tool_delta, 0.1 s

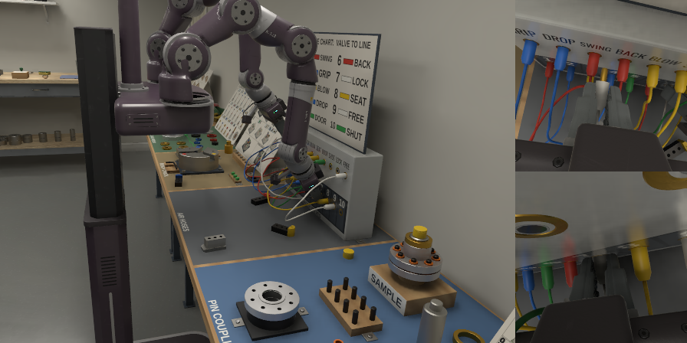R 202 466 1214, 42 75 51, 29 42 -86, 14. L 109 315 1354, 55 81 19, 33 0 -95, 14. Base. Camera 550, 1 31 95, 100 -4 0

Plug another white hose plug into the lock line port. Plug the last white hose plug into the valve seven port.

R500501501500499501516 L500500500500500500486
